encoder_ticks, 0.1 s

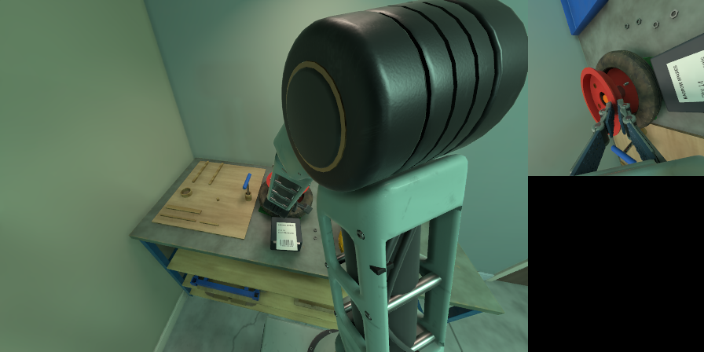R joints -53 18 -23 138 51 -24 70, 505 160 1065, 74 -3 -68, -68 2 -74, 9. Torso joints 448. Base. Camera 2 151 1593, 74 14 -65, 19 -98 0
1442,2258,1785,3618,2630,1776,2844,9,448,0,0,2048

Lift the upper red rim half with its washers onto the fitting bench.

1487,2245,1778,3613,2576,1785,2852,0,448,0,0,2048
